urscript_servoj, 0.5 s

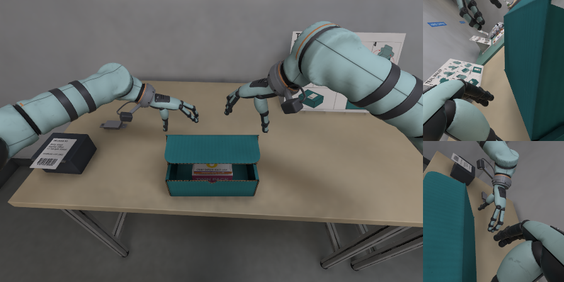R joints 73 53 -42 110 104 -89 42, 491 -79 229, 2 2 -100, 61 79 3, 81, tips 13 -10 103, 18 90 104, 3 90 105. L joints 77 49 -66 71 143 -62 -42, 589 95 128, 4 -25 -97, -17 95 -25, 81, tips 13 10 103, 17 -88 105, 3 -89 105. Torso joints 254. Base. Head 0 40. Camera 139 0 530, 69 0 -73, 0 -100 0
servoj([1.2743, 0.9250, -0.7250, 1.9269, 1.8212, -1.5559, 0.7395]) # right
rq_move(0) # right
set_thumb([0.013, -0.010, 0.103]) # right
set_index([0.018, 0.090, 0.104]) # right
set_middle([0.003, 0.090, 0.105]) # right
servoj([1.3433, 0.8523, -1.1468, 1.2334, 2.4896, -1.0837, -0.7347]) # left
rq_move(0) # left
set_thumb([0.013, 0.010, 0.103]) # left
set_index([0.017, -0.088, 0.105]) # left
set_middle([0.003, -0.089, 0.105]) # left
set_torso([0.254])
set_base([0.000, 0.000, 0.0000])
set_head([0.0011, 0.6991])

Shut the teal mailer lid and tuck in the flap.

servoj([1.4999, 0.8212, -0.9325, 1.9125, 1.7549, -1.6980, 1.2842]) # right
set_middle([0.004, 0.090, 0.105]) # right
servoj([1.3320, 0.8294, -1.1366, 1.1934, 2.4934, -1.0872, -0.7618]) # left
set_index([0.017, -0.089, 0.105]) # left
set_base([0.000, 0.000, 0.0003])
